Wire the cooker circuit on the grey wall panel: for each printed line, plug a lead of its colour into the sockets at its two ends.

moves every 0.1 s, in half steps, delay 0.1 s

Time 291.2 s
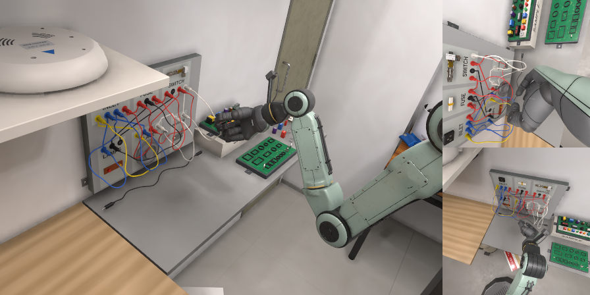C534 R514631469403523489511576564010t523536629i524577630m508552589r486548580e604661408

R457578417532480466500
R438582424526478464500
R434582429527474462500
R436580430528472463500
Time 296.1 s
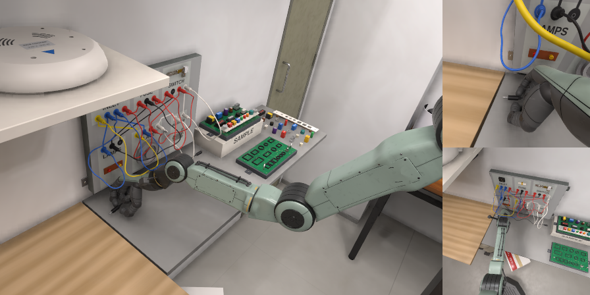C534 R447701443466587466429500571009t523536628i524577630m508552589r486548580e570647409

hold
Rt499500501
hold
hold
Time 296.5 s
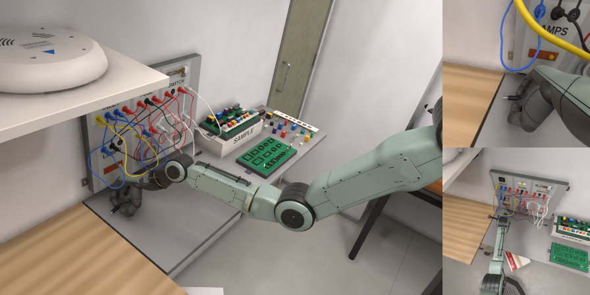C534 R447701443466587466429500571009t522536628i524577630m508553589r486548580e569647409

Rt500502500i500498500
R500504500t500504500i500495500
hold
Ri500495500
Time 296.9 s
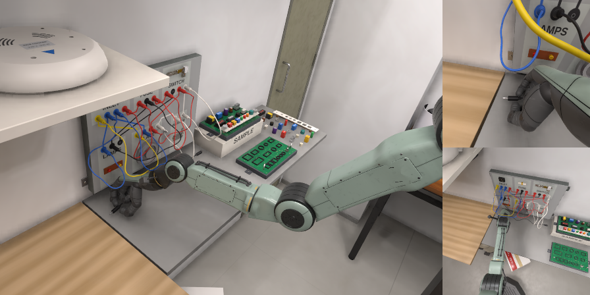C534 R447701443466587466429500571007t523538629i524575630m508552589r486548580e569647409

Ri500495500
Rt499501500i500495500
Rt499498500i500499500
Rt500502499i501497499m500500499r500500499
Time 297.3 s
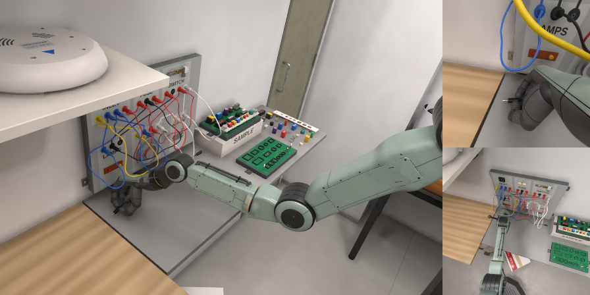C534 R447701443466587466429500571002t523540629i524569631m508552589r486548580e569647409

Rt500505498i501495498m500500496r500500496
Rt500507498i501493497
Rm500500496r500500496
Rt500507497i501494497m500500496r500500497
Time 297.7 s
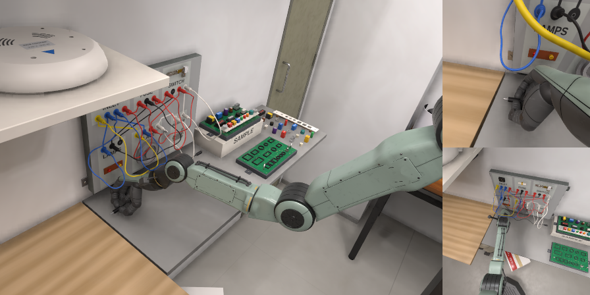C534 R447701443466587466429500571000t523542628i525567630m508553586r486548577e569647409

Rm500500496r500500497
Rm500500496r500501497
Rm500500496r500501497
hold
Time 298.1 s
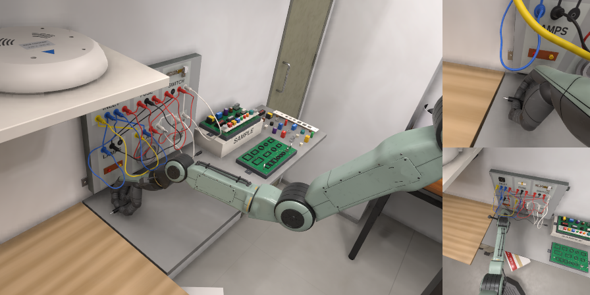C534 R447701443466587466429500571000t523542628i525567630m508553581r486549573e570647409

Rm500500497r500501497
R506498494
R521488481t500506498i501494498m500501498r500501497
R537476468t500504499i501496499r500501498
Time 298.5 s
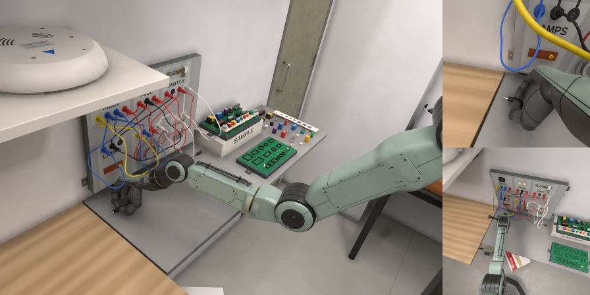C534 R448701442466587466429500571000t523542628i525567630m508553577r486550569e570647408

R557474453i501497499m500501500r500501499
R570476444i501496498
R576474440t500505498
R578468439497500501500t500506497i500495497
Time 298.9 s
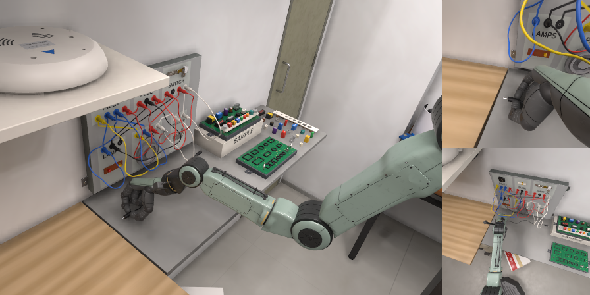C534 R460696433465587466430500571000t523542629i525567631m508554576r486551568e583656401

R568440456494506506500m500500499
R552408481491514514500t500507497i501494497
R534388504490518520500
R521380521488520524500
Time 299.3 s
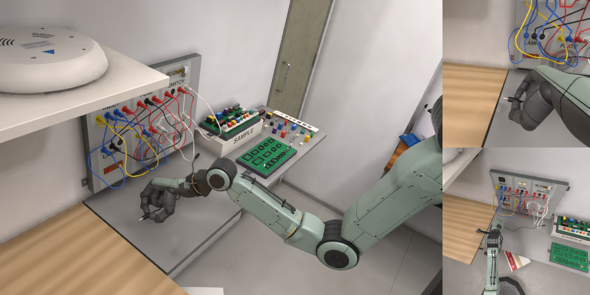C534 R475682424458584466434498575000t523542629i525567631m508554576r486551568e598662394

R514376528488520524500
R512376527486518525500
R512376527486518525500
R512376527488518526500
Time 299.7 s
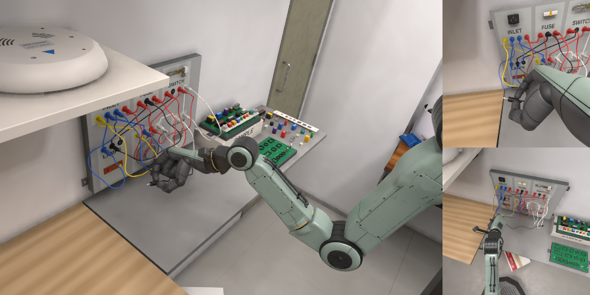C534 R478655429438571466447494585000t523542629i525567631m508554576r486551568e600662395

R514376523487516527500
R517378520485514527500
R517378520485512527500
R515378517487510527500
